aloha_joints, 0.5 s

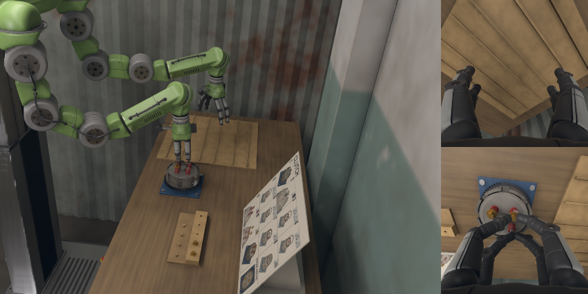R joints -26 7 41 68 121 145 50, 520 6 103, 9 1 -100, -12 99 0, 6, tips 18 -11 146, 18 10 146, -18 6 146, -18 -6 146. L joints 16 19 54 32 49 -133 -12, 593 342 122, 0 0 -100, -71 71 0, 126, tips 18 76 146, 18 -76 146, -18 -71 147, -18 72 147. Torso joints 775. Base. Camera 716 -1354 975, -4 86 -51, 99 9 8
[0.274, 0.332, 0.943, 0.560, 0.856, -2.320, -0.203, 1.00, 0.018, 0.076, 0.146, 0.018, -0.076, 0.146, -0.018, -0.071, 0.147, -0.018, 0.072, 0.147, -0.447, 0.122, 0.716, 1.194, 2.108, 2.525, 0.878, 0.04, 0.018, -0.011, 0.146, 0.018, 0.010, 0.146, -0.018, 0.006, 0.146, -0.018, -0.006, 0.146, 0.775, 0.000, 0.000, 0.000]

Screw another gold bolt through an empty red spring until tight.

[0.274, 0.332, 0.943, 0.560, 0.856, -2.320, -0.202, 1.00, 0.018, 0.076, 0.146, 0.018, -0.076, 0.146, -0.018, -0.071, 0.147, -0.018, 0.072, 0.147, -0.455, 0.174, 0.624, 1.248, 1.920, 2.673, 1.536, 0.00, 0.018, -0.005, 0.143, 0.018, -0.003, 0.141, -0.018, -0.005, 0.141, -0.018, 0.005, 0.141, 0.775, 0.000, 0.000, 0.000]
